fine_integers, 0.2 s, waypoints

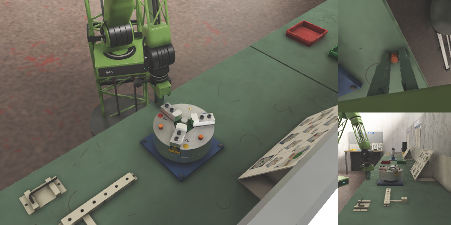R 556 116 -1, 0 0 -100, -96 -26 0, 18. Base. Camera 1396 -42 838, -68 16 -72, 21 98 2
55575,11597,-109,24945,-19055,13,1836,0,0,0

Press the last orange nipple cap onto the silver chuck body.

55577,11598,-106,24951,-19060,23,48,3,4,0
